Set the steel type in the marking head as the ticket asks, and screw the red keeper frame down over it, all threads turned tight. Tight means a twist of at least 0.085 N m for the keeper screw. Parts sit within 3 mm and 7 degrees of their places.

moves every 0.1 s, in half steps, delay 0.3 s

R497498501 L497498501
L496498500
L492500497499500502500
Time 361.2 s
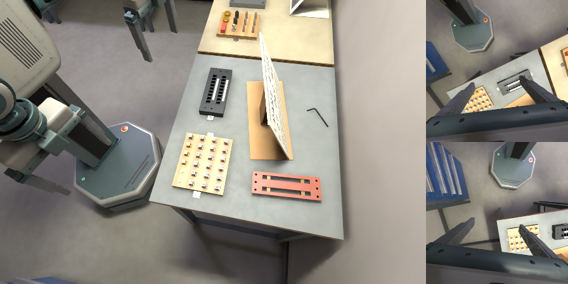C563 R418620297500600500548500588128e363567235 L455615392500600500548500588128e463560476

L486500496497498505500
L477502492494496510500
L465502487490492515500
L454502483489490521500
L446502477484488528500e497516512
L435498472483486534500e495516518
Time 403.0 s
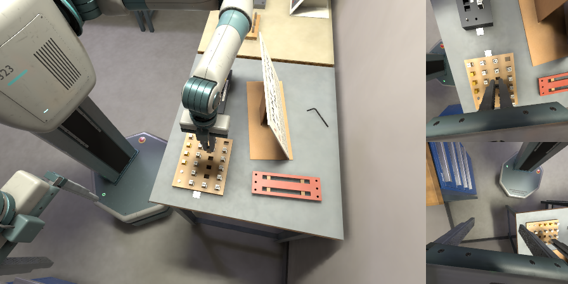C563 R419620263500600500544500590128e367569199 L488666332500600499598500480011e510589411

R499498502 L518500649
L517500651
L518498649
L520498651
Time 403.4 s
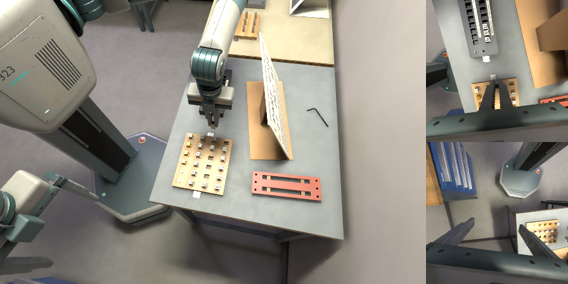C563 R419620263500600500544500590128e367570199 L492666355500600499598500480011e507587435

L519498648
L516500631
L513500610e431496596
L508502576e452494564
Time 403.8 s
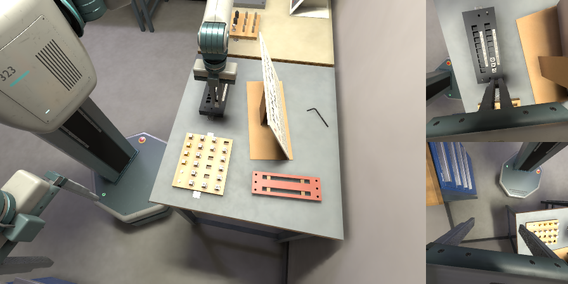C563 R419620263500600500544500590128e367570199 L495666378500600499598500480011e498587460

L505506548
L503518525
L500530512
L500532504
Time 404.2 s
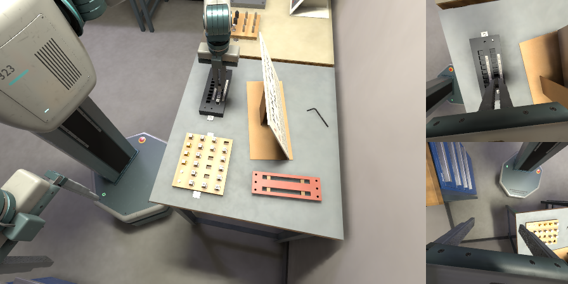C563 R419619263500600500544500590128e367570199 L497666395500600499598500480011e486587478

L499528502
hold
hold
hold
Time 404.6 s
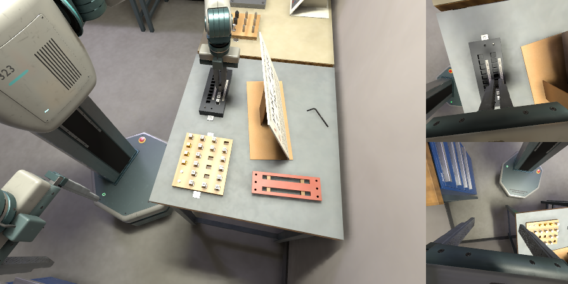C563 R420620263500600500544500590128e367570199 L498671397500600500598500480011e485588480

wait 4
L497498498
hold
hold
hold
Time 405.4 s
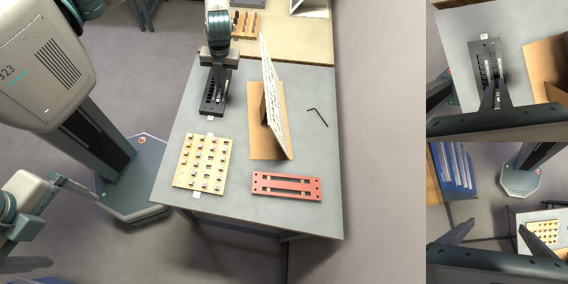C563 R420620263500600500544500590128e367570199 L498672397500600500598500480011e485589480

hold
L497502501
L497508501
L497514501
L498516499
L498518499
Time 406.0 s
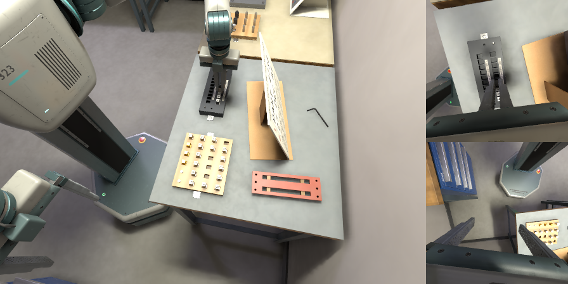C563 R419620263500600500544500590128e367570199 L498672397500600500598500480011e485589479

L498518499
L497514501
hold
hold
